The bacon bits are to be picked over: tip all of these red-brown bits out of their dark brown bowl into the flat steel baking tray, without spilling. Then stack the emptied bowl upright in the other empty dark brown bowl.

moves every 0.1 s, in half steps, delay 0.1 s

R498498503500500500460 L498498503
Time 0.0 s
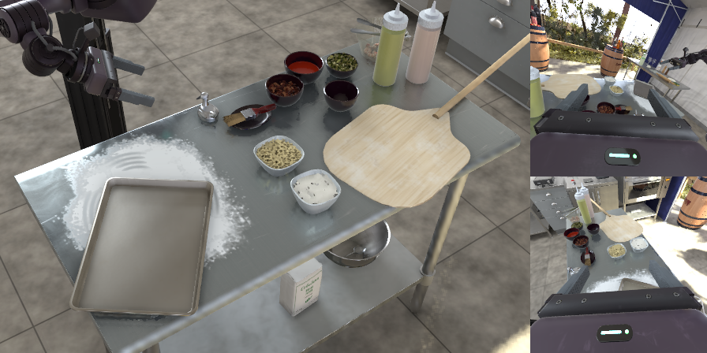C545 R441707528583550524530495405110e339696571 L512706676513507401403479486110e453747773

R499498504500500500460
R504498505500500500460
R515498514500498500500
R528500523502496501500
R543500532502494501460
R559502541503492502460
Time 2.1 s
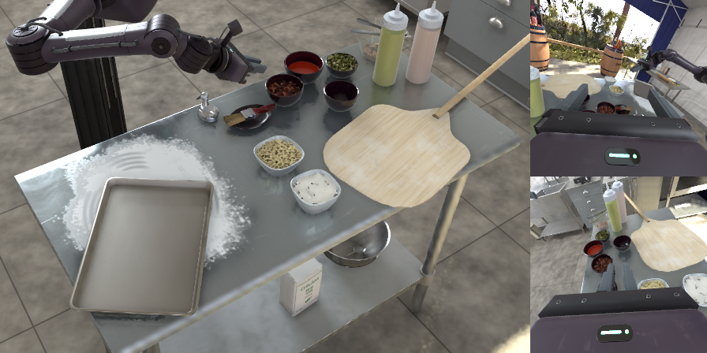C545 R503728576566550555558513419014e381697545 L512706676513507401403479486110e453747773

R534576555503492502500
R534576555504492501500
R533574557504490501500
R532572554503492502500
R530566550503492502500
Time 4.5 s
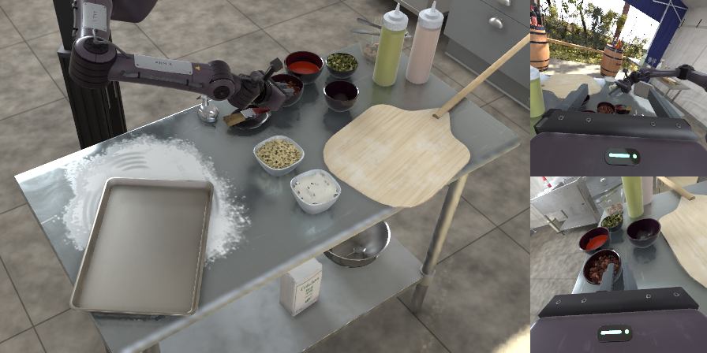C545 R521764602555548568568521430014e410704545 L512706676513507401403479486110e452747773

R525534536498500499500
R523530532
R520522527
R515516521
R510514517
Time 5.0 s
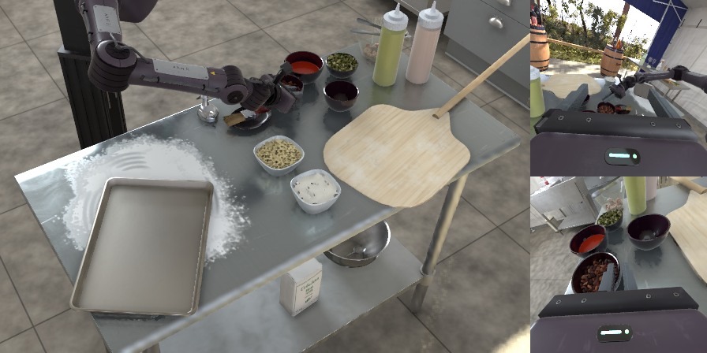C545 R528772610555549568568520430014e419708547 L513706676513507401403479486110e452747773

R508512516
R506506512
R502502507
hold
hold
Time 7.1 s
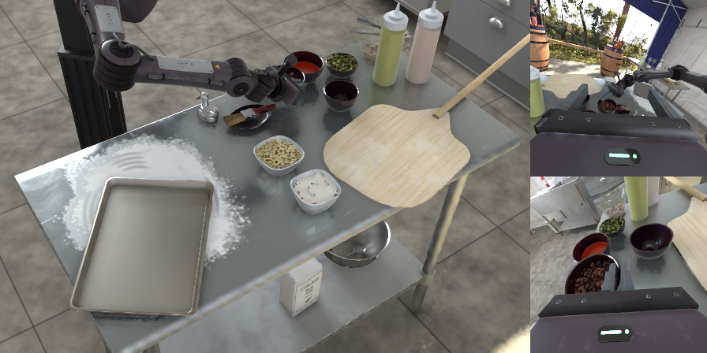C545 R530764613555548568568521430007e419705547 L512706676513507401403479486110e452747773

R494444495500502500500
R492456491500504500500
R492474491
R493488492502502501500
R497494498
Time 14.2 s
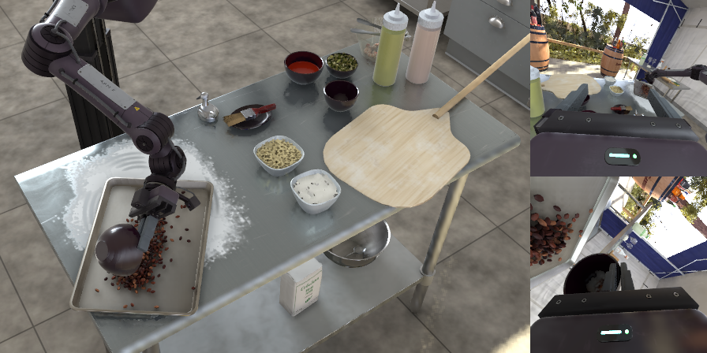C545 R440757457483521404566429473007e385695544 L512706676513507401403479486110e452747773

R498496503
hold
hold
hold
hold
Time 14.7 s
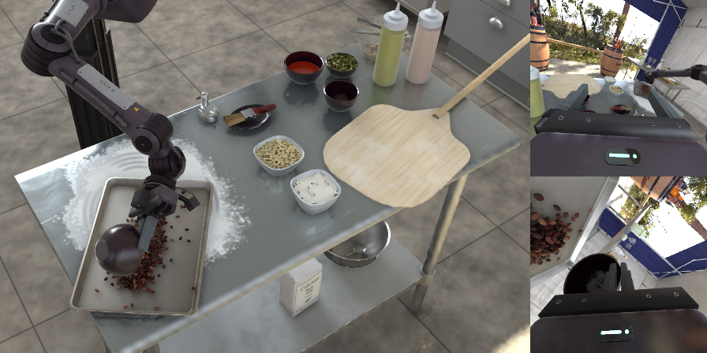C545 R440757457484521404566429473007e385695544 L512706676513507401403479486110e452747773

R499494504
hold
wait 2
R498494506
R501492508501500498500
R506484515508500493500
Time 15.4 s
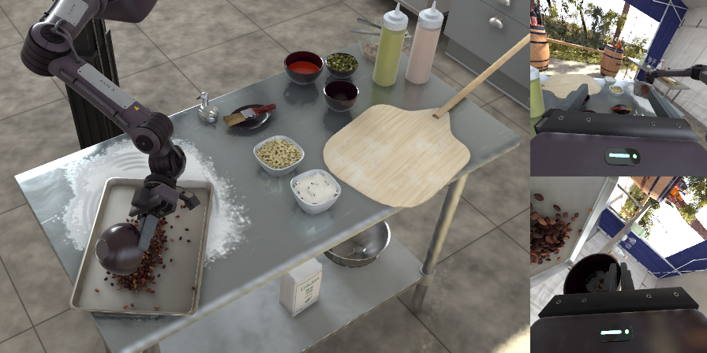C545 R441756458484522404565429473007e385695544 L512706676513507401403479486110e452747773

R513474522514500488500
R519464529517500483500
R522460534523500479500
R525462536524500478500
R528468536525500476500
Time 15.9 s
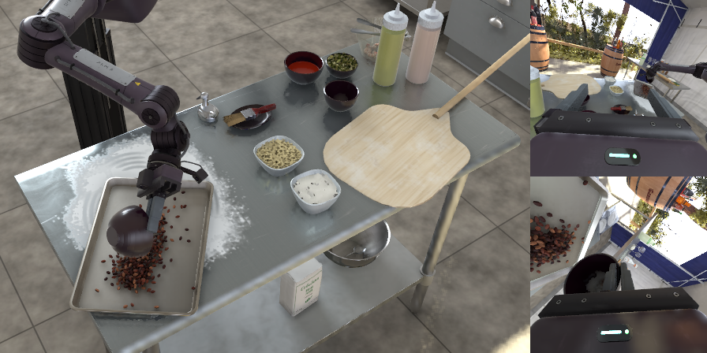C545 R447748465490542410552425460007e383690545 L512706676513507401403479486110e452747773

R528480536527498477500
R528488533527498477500
R531494533525498476500
R531500533525498476500
R532502534527498477500
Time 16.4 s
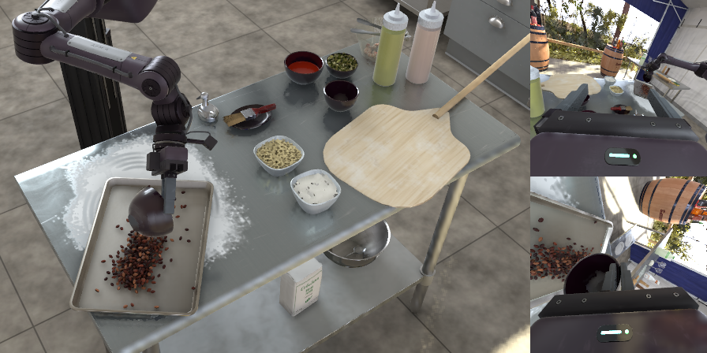C545 R456746474504564423536427441007e381688546 L512706676513507401403479486110e452747773

R532502534527498477500
R532502534525496476500
R531502533525496476500
R531500535527498477500
R531500535527498477500e497508500
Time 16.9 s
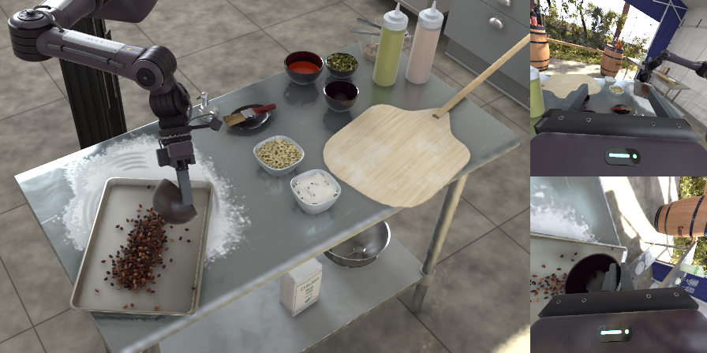C545 R465747483522578442522438425007e379688546 L512706676513507401403479486110e452747773

R532500534525498476500e494508501
R532500534525498476500
R536500542524498478500
R540500550523498479500
R548500563521498481500
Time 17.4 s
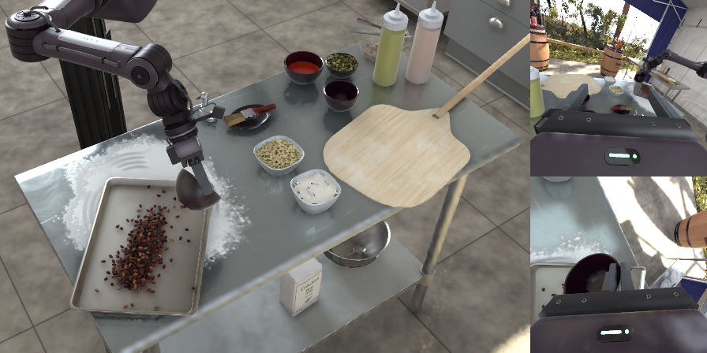C545 R476748493541583462511454412007e378688546 L512706676513507401403479486110e452747773

R557500574517498483500
R561502580516498485500
R564502585516498485500
R565502588515498486500
R562502588515498486500
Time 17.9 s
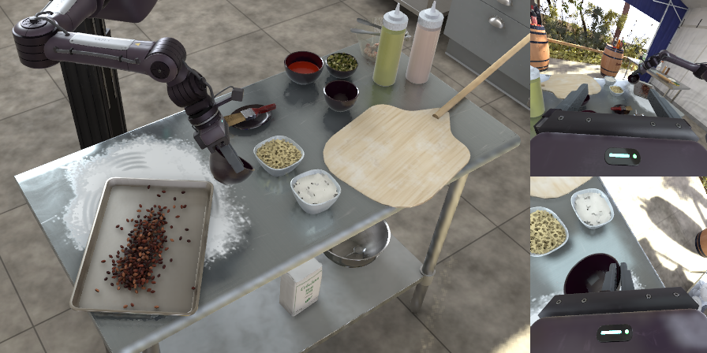C545 R494750515554581476507468406007e383693545 L512706676513507401403479486110e452747773

R563502586515498486500
R563500586515498486500
R565500588516498485500
R565502588516500485500
R563502586515500486500
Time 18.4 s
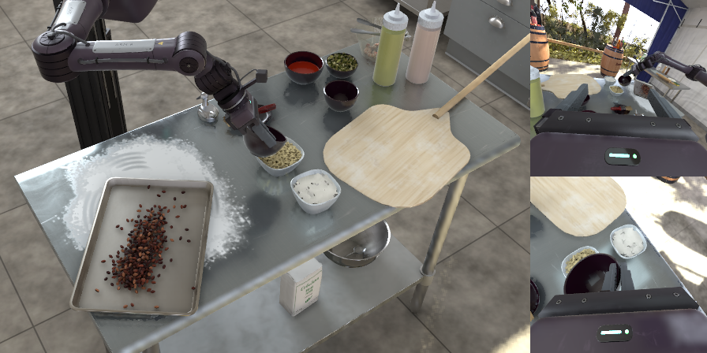C545 R512751538565575489504482402007e393701543 L512706676513507401403479486110e452747773

R563500586515498486500
R563500586516498485500
R563500586516498485500
R563500586515498486500
R563500586515498486500e555534513
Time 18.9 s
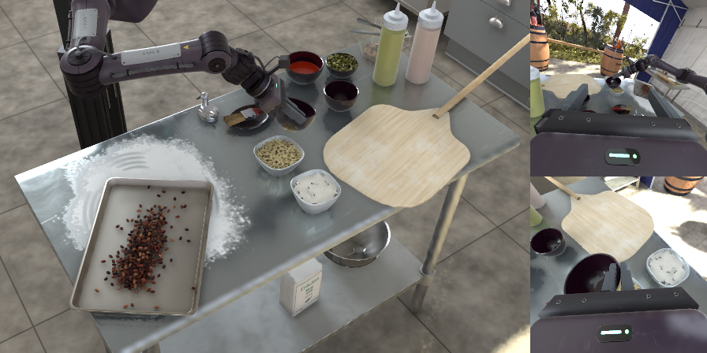C545 R531752562574567500504496400007e406712545 L512706676513507401403479486110e452747773

R561500585515498486500e553534516
R561498585516498485500
R561500585516500485500
R561500585515500486500
R560500584515498486500
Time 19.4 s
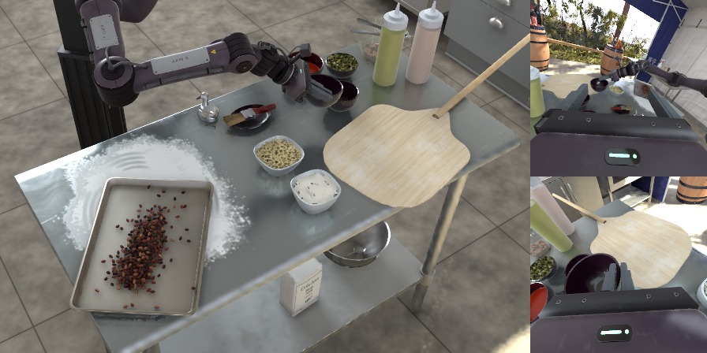C545 R549753585583556510505510401007e421722552 L512706676513507401403479486110e452747773

R558500580514498485500
R547500567512498487500
R535498551510498490500
R519498529506500495500
R506496515502500497500
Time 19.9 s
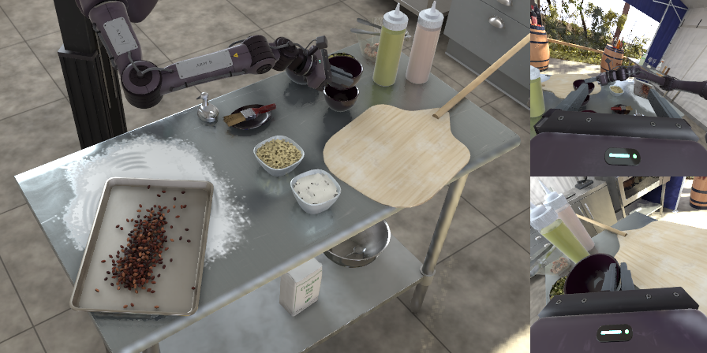C545 R562753601587546516508519402007e431729559 L513706676513507401403479486110e452747773

R501496506
hold
R497498500503500500500
hold
hold
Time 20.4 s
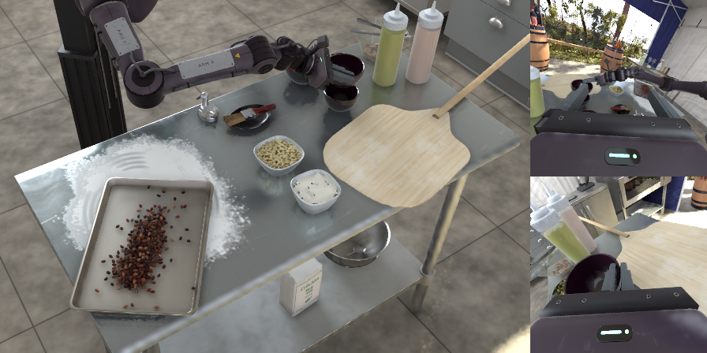C545 R562753602588545517508520402007e431729560 L512706676513507401403479486110e452747773

R498502499
R498510499
R496524499497498500500
R497534498496498502500
R497534498498498503500
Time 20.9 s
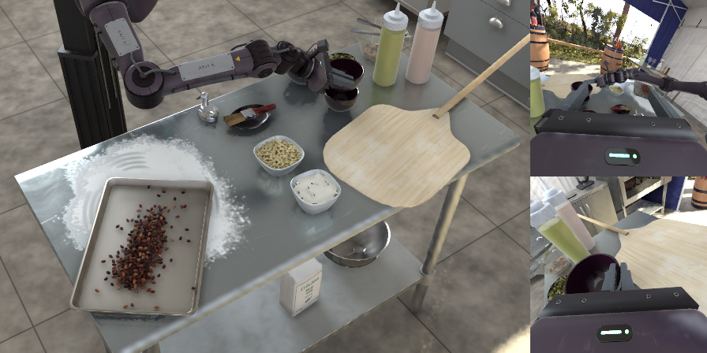C545 R562759602587546516509518402007e431730560 L512706676513507401403479486110e452747773

R497528500
R497520500499500502500
R497514500
R497506500
R497502500
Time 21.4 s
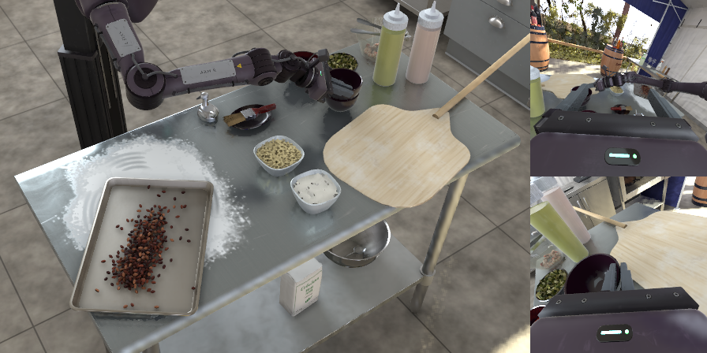C545 R562765601586548516509517402007e431732561 L512706676513507401403479486110e452747773

hold
hold
hold
R497498500
R496500499
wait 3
R496500499500500500512
hold
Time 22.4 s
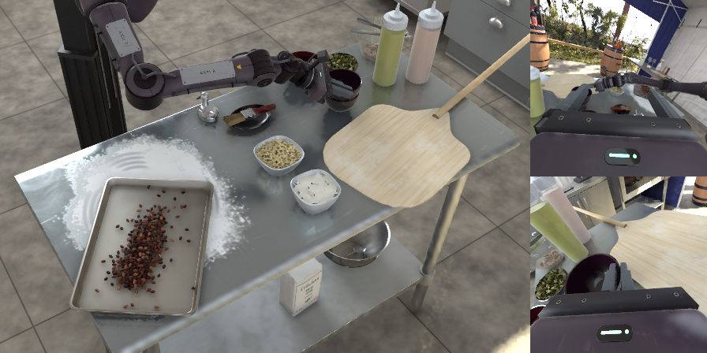C545 R562765601586548516509518402007e431732561 L512706676513507401403479486110e452747773

hold
hold
hold
hold
hold
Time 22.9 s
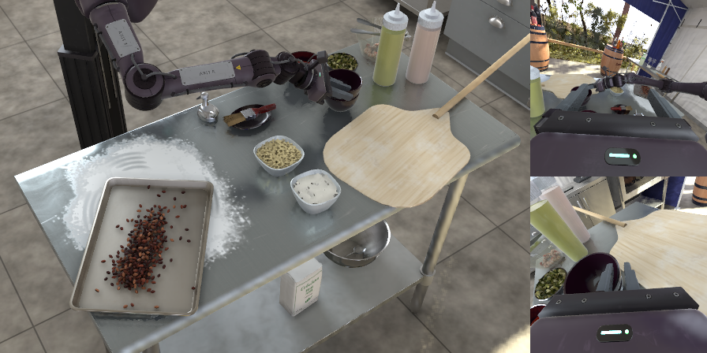C545 R562765601586548516509518402019e430732561 L512706676513507401403479486110e452747773

R494494498
R484486498
R474478495
R463466493
R454452491
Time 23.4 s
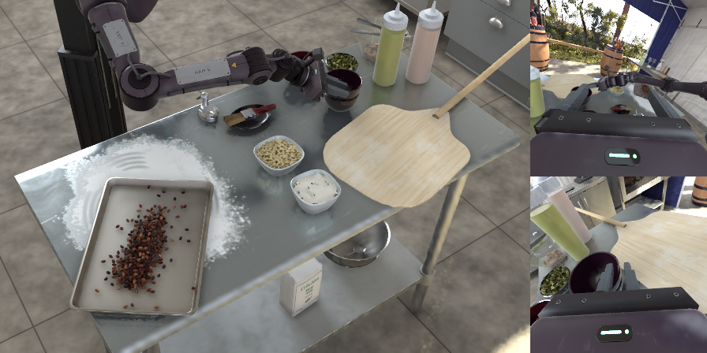C545 R557761600586548516509518402019e426730557 L512706676513507401403479486110e452747773

R452440492500500500536
R450432490
R450428490
R452430492
R463444493
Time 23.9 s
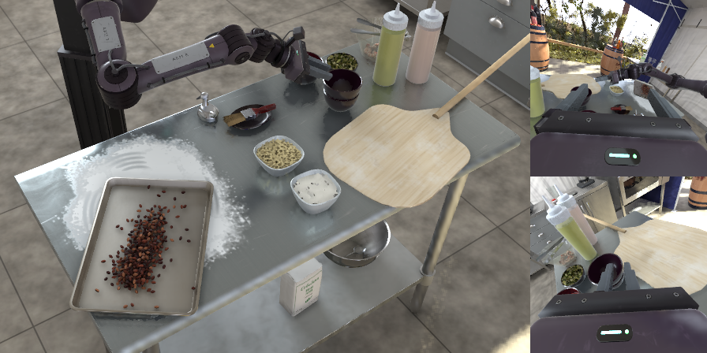C545 R543743598586548516509518402019e417721550 L512706676513507401403479486110e452747773

R478466496
R490484500
hold
hold
hold
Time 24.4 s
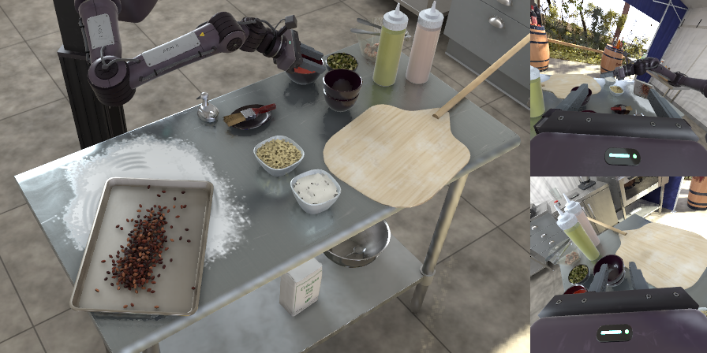C545 R541738597586548516509518402052e415719549 L513706676513507401403479486110e452747773

hold
hold
R497498500
hold
hold
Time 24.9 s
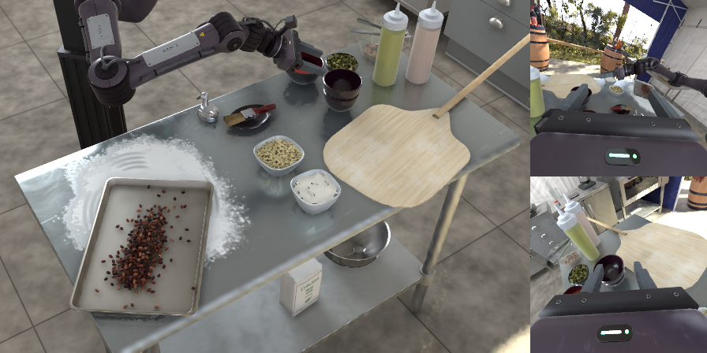C545 R541738597586548516509518402055e415719549 L512706676513507401403479486110e452747773

hold
hold
hold
